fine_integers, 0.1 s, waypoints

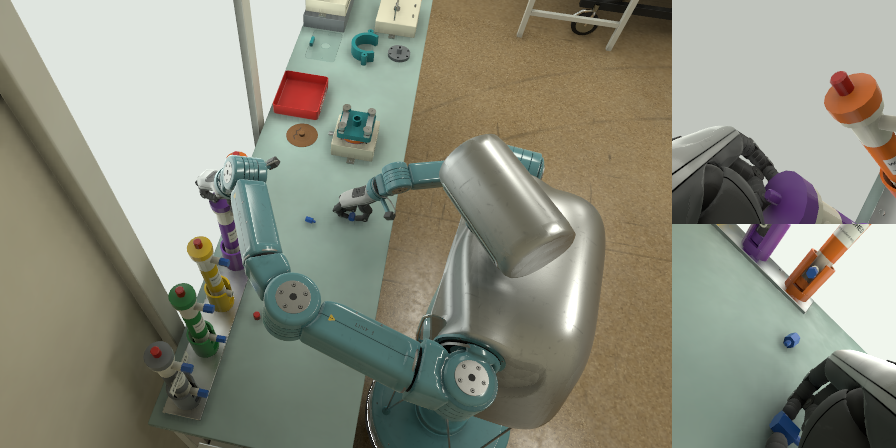R 432 -259 -2, 0 0 -100, 99 16 0, 7, tips 18 30 106, 18 61 107, 7 43 64. L 667 -8 268, 1 0 -100, -98 19 -1, 35, tips 15 -12 112, 15 -81 112, 6 -43 74. Base. Camera 194 563 1254, 18 -52 -83, -93 -36 3
43180,-25914,-197,-20325,-23913,9,688,1847,3041,10604,1811,6124,10683,670,4334,6439,66685,-824,26787,-20013,24157,-46,3485,1508,-1210,11244,1487,-8076,11236,576,-4315,7398,0,0,0

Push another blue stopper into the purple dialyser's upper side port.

43176,-25908,-207,-20471,-23787,29,1586,1745,2513,10654,1711,6767,10734,670,4334,7039,66687,-797,26766,-20253,24014,35,2962,1608,-1610,10644,1587,-7676,10736,574,-4316,7411,-5,43,-1
